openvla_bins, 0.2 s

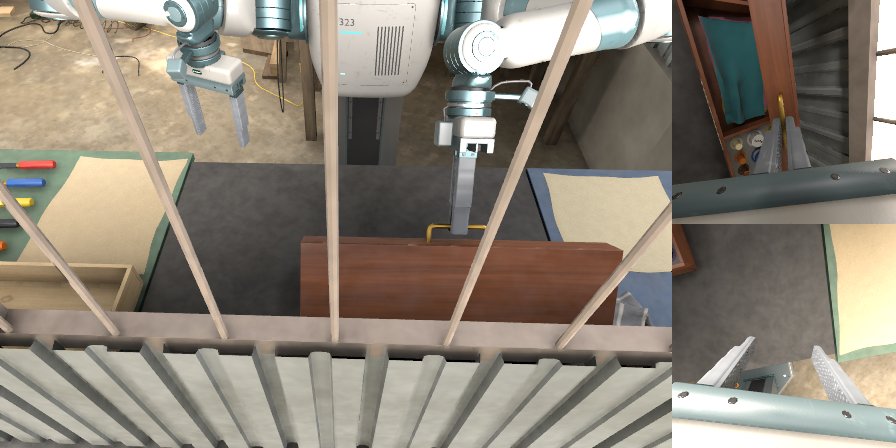R -229 -182 926, 1 64 77, -92 -29 25, 90. L 191 1 723, -2 97 25, -3 25 -97, 8. Base. Camera 784, -1 -64 -77

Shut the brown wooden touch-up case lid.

128 128 128 128 128 128 178 128 125 143 124 127 128 11 128 128 128
